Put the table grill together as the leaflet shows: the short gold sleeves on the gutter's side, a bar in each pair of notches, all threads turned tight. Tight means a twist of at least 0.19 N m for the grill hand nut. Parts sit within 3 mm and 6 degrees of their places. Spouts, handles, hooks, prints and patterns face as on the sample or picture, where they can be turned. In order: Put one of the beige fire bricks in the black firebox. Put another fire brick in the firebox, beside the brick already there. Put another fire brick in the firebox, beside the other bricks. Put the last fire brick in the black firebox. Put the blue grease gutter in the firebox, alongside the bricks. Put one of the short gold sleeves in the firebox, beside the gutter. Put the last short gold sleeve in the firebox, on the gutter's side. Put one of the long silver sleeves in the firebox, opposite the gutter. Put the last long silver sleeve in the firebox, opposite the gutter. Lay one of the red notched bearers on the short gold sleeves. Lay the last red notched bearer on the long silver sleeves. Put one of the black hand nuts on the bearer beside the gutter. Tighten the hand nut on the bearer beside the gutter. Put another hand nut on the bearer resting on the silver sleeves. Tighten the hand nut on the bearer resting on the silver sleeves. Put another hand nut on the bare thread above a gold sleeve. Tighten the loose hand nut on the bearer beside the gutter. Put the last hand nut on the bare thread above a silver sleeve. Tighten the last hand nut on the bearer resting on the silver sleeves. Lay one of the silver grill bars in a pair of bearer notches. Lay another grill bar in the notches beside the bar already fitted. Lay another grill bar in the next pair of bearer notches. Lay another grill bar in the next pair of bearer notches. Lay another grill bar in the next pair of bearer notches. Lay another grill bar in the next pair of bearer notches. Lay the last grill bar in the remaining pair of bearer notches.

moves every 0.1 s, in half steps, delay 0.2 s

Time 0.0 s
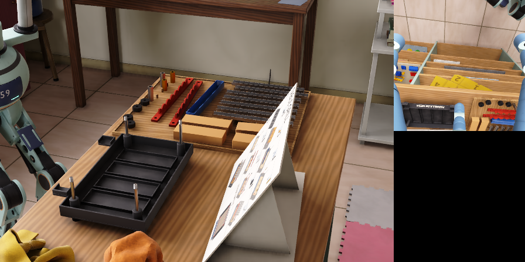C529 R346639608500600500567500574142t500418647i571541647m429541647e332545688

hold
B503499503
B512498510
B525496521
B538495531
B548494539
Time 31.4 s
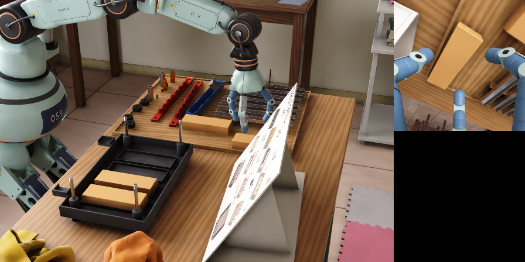C529 R534681589507599491531506595076t500454647i540523646m460523646e451610629

hold
hold
R500498500
R500506500
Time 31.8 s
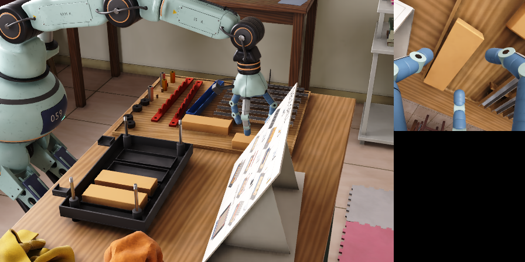C529 R536684590507599491530506595076t500454647i540523646m460523646e452614629

R498524499500502500500
R497536497500504500500
R498538499
R498536499
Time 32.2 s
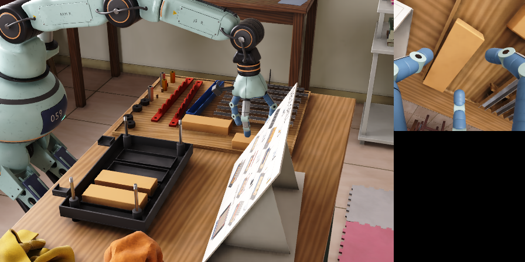C529 R536686590507599491531506595076t500454647i540523646m460523646e452614629

R500532500
R500520500
hold
hold
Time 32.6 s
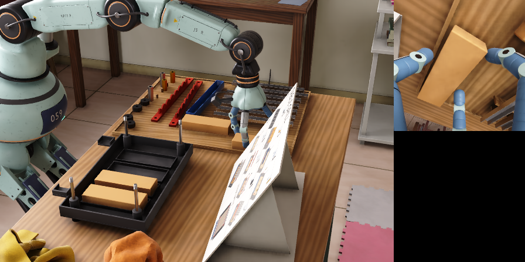C529 R535694590507599491532506595076t500454647i540523646m460523646e452617629

hold
hold
Rt500511500i491495500m509495500
Rt500512500i490494500m510494500
Rt500512500i490494500m510494500
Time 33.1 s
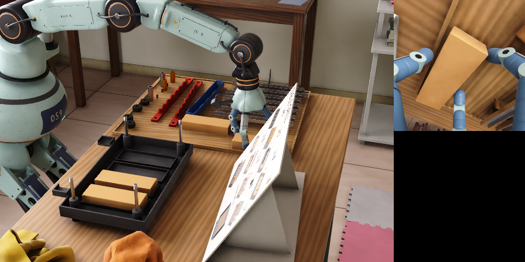C529 R535695590507599491532506595076t500454647i540523646m460523646e452617629

Rt500504499i498498500m502498500
Rt500512496i490492496m510492496
Rt500520493i480486492m520486492
Rt500524492i477483490m523484490
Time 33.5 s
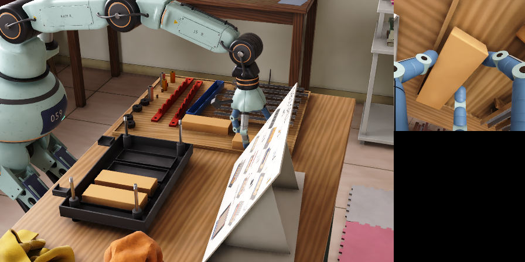C529 R535695590507599491532506595062t500460647i532521647m467520647e452617629

Rt500524492i484483493m516484493
Rt500523493i486486493m514486493
hold
R500492500
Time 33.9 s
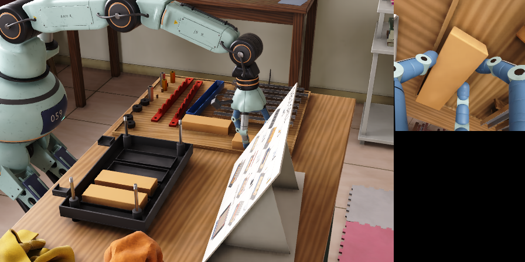C529 R535695590507599491532506595047t500461647i521519644m480519643e452617629

R500478500
R493458499
R477438500
R456426498i492486495m508486495
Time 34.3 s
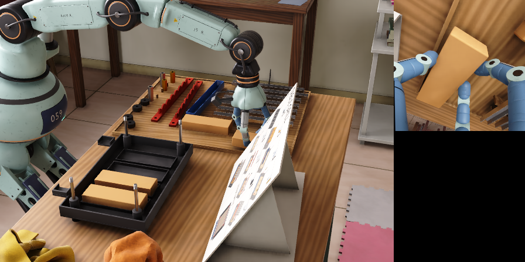C529 R535692590507599491532506595044t500461647i517519643m482519643e452616629

R431428490498500499500
R412438485
R407442481
R408442477500500500500
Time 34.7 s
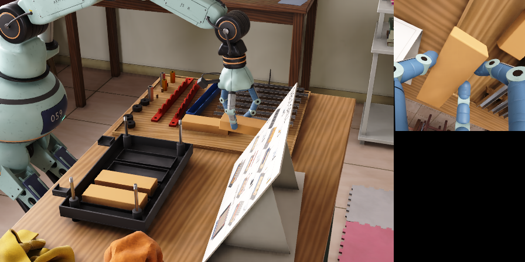C529 R524678588508599491532506595044t500461647i517519643m482519643e445596630

R409440473500498500500
R410448468
R408460461
R406476457499500502500
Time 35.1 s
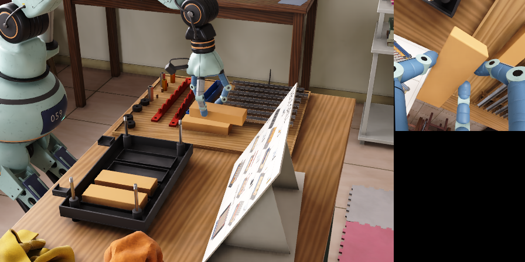C529 R504665583509599490531506595044t500461647i517519643m482519643e431574631

R404488453497498500500
R405504449
R409518447
R414534448500500500500i493485495m508486494
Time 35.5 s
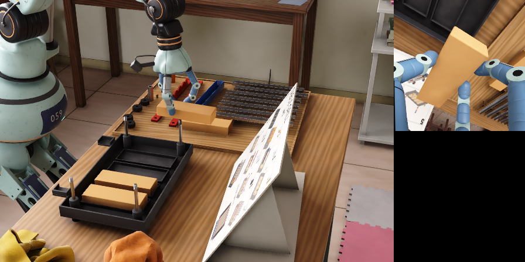C529 R484661573509599490530507595044t500461647i517519643m482519643e419564631

R419546447498500499500
R424552448
R431554452497498500500
R446552459
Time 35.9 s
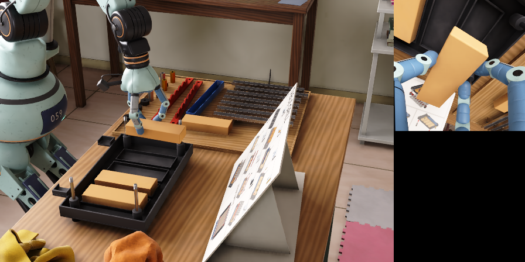C529 R465670561510599490530507595044t500461647i517519643m483519643e412562626

R469544475
R486532489
hold
R499502502
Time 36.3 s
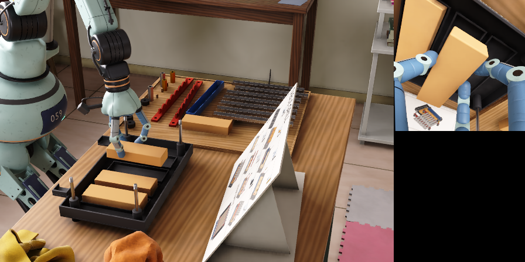C529 R455680554510599489529508595044t500461647i517519643m483519643e411566619

hold
hold
R500508500502500501500
R498518499502500504500
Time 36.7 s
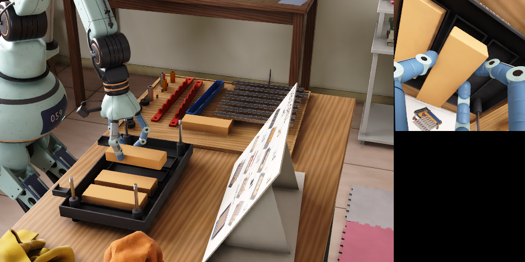C529 R455682554510599489529508595044t500461647i517519643m483519643e412566618

R498522499503500505500
R498520499
R500518500
R500516500i494484495m508485494
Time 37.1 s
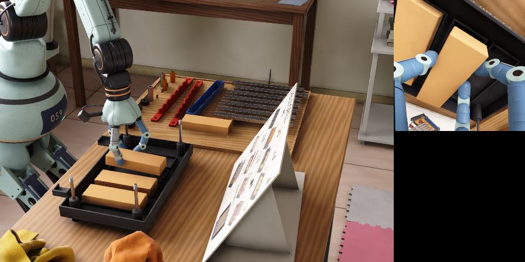C529 R455685554507599490529507595044t500461647i517519643m483519643e413569616

R502512501
R503508500
R503506500498500496500
R500508500498500490500
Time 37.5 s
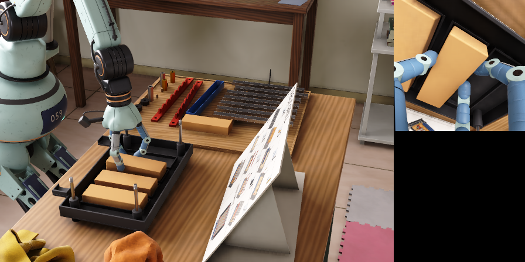C529 R455689554507599491529507595044t500461647i517519643m483519643e414571615

R496508502498500490500
R494508501497500495500
hold
hold
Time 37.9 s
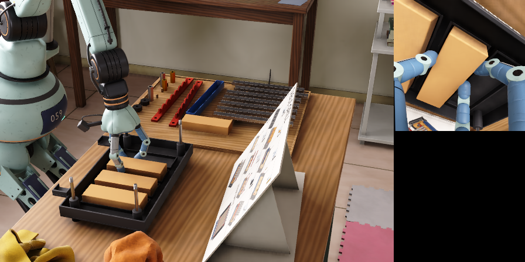C529 R455691554512599489529507595044t500461647i517519643m483518643e414570614

R500502500t500518495i493492497m506489496
Rt500506499i498496499m502496499
R500500500501500498500t500499500i501500500m499500500
Rt500497500i503501500m497501500
Rt500496499i505502500m496502500
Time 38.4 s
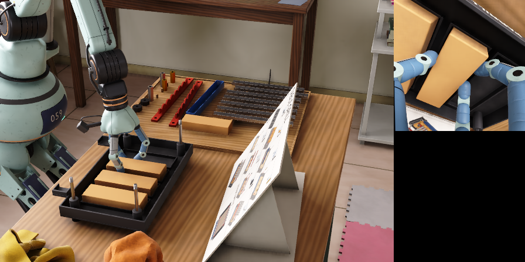C529 R455691554512599489529507595044t500460647i517519643m483519643e413570614

Rt500494499i515505502m485505502
Rt500496500i516502503m483503503
Rt500499501i515504504m487501503
Ri515503504m494499502
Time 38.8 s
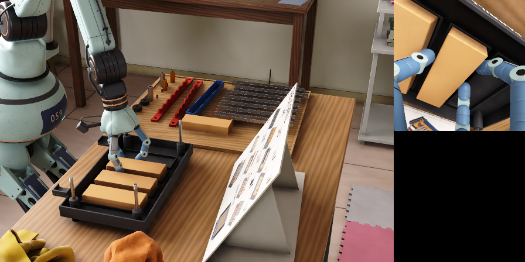C529 R455691554513599489529507595055t500456646i522521643m477521644e413570614

Ri516503504
Ri517502504m499499500
Ri518502503
R499506502t500503500i518503503
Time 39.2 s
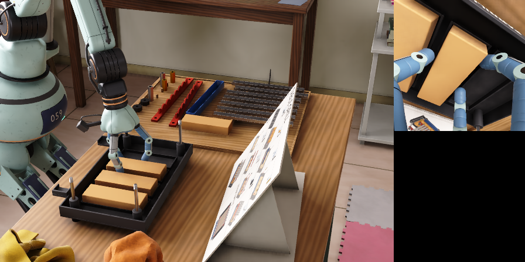C529 R455690554513599489530506595066t500455647i530521645m464522647e413570615

R499496502i517504502
R499484502i516505502
R500474500t500501499i510505501
R500470500i496500499
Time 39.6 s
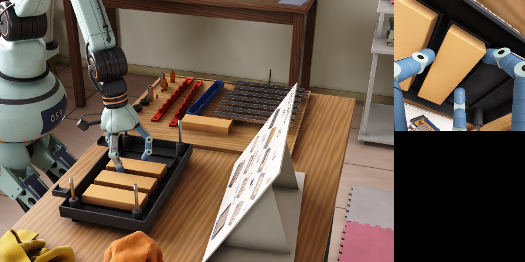C529 R455689554513599490530506595071t500457647i540520647m463521647e413570615

R500480500i489498499
Ri489498499
hold
hold
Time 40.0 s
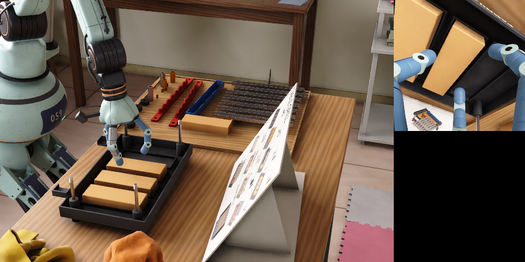C529 R455684554513599489530507595073t500458646i544523647m463521647e411567617

R508488509t500496500i502501500m496502500
R518476522502500501500
R533458539502500504500
R545446552502500504500
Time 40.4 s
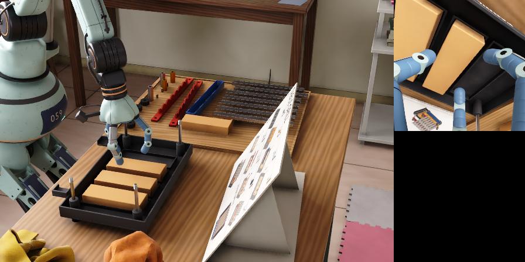C529 R455684555513599489529506595071t500457646i538522647m463522647e411567618

R555448565503500503500
R560462572505500504500
R565484576505500504500
R569504579505500504500
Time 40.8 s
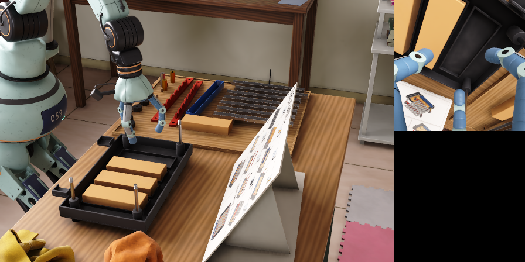C529 R463675564511599490529506595076t500454646i540523647m460523647e412562626

R570514582506500505500
R571516584506500505500
R568516581505500504500
R567514580505500504500
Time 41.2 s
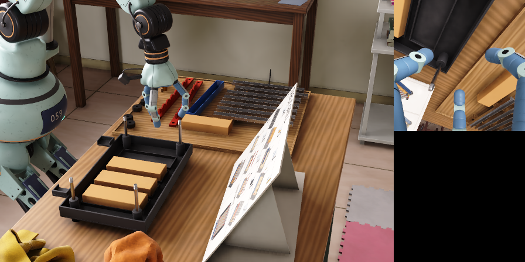C529 R479673583507600494529504596076t500454646i540523647m460523647e418563632

R568514581505500504500
R568516581505500504500
R566520577505500504500
R560522572505500504500
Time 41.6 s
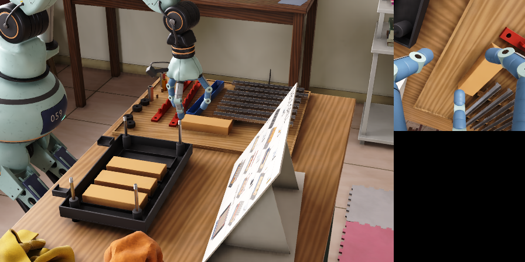C529 R492675599504600496529502596076t500454646i540523647m460523647e426567637

R541528548
R521530525
R507520508
hold
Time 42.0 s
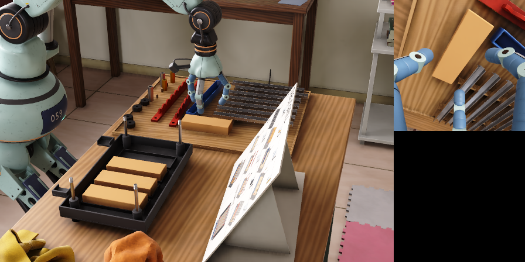C529 R506681615500600499529501596076t500454646i540523647m460523647e435574641

hold
hold
hold
R499518502
R500534503500502500500
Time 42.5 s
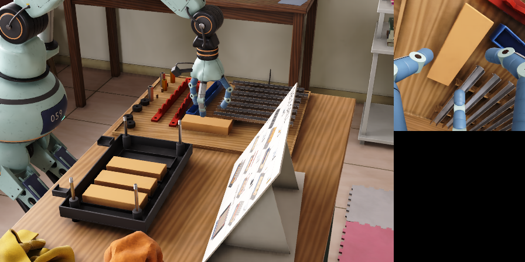C529 R507683616501600499529500596076t500454646i540523647m460523647e436575641

R502540501
R500538500
R500534500
R500524500
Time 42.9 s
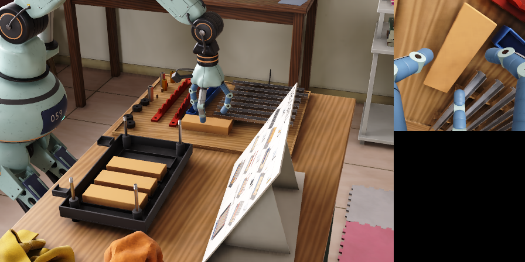C529 R507689617500600499530500595076t500454646i540523647m460523647e438578640

R500512500
hold
hold
R500500500t500506500i495497500m505497500
